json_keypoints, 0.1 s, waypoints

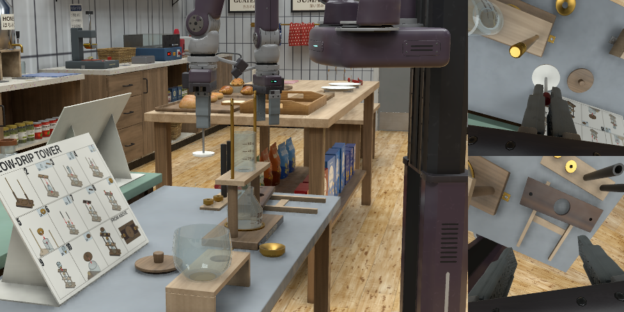R 237 -340 256, 0 0 -100, 35 -94 0, 84. L 404 44 299, 1 0 -100, 14 99 0, 10. Base. Camera 354 1727 527, -1 -98 -18, -100 1 -1
{"right": {"points": [237.4, -340.0, 376.3, 218.5, -291.0, 256.4, 255.3, -388.7, 256.1]}, "left": {"points": [403.6, 43.2, 418.6, 406.6, 58.7, 298.7, 402.3, 28.5, 298.6]}, "base": [0.0, 0.0, 0.000]}

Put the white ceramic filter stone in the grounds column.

{"right": {"points": [236.5, -339.2, 376.5, 218.3, -290.8, 256.3, 255.1, -388.5, 256.8]}, "left": {"points": [383.0, -13.3, 471.0, 385.7, -0.7, 351.0, 380.1, -26.4, 351.1]}, "base": [0.7, 0.1, -0.001]}
